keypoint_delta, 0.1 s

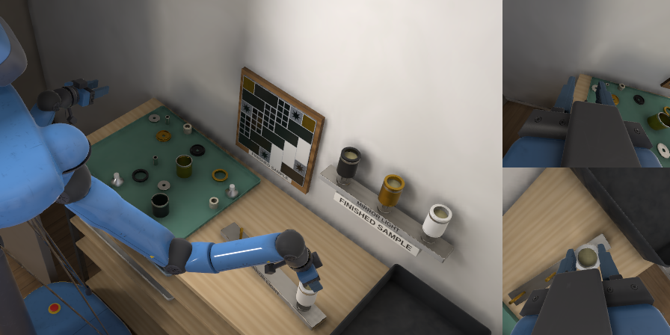R 283 1410 899, 42 90 13, 29 0 -96, 44. L -427 1340 1598, 55 32 77, 81 0 -58, 42. Base. Camera 1573, 5 73 68, 100 -8 0

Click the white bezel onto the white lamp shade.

R498497501493500525508501473 L499500500499500500499500500 B500500500
